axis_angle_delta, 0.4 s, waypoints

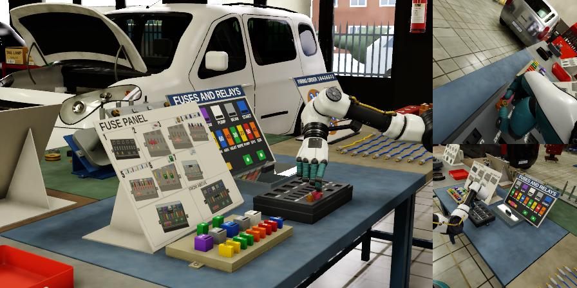R 538 -310 59, 6 13 -99, 41 90 14, 7, tips 17 31 107, 18 63 108, 6 44 74, -10 41 65, -22 40 59. Base. Camera 1089 1041 457, -21 -96 -19, -98 21 1

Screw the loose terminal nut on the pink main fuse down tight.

position: 0.0 0.2 -0.3; rotation: 0.02 -0.01 1.00 23.6; gripper: 0.8; thumb: 0.0 0.0 0.0; index: 0.0 0.0 0.0; middle: 0.0 0.0 0.0; ring: 0.0 -0.1 0.1; little: 0.0 0.0 0.0
base: 0.0 0.0 0.0
